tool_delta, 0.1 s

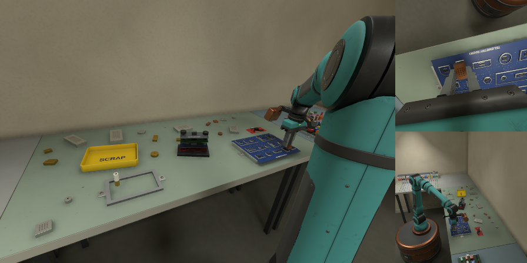R 456 383 727, 0 100 0, -89 0 -47, 24. Base. Camera 436, 4 44 90, 100 -8 0

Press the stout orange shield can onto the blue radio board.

R500500501500500500476 B500500500
